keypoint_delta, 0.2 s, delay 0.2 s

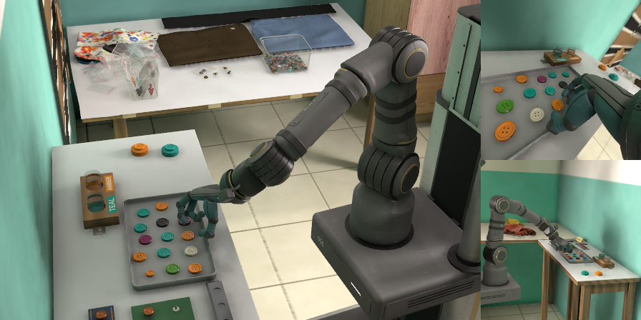R -90 821 955, -33 89 -32, -70 -1 71, 21, tips 13 16 91, 14 62 91, 5 37 63. Base. Camera 847, 0 57 82, 100 0 0

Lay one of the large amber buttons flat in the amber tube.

R497503502504500496497500503t501500500i499500500m500499500 B500500500
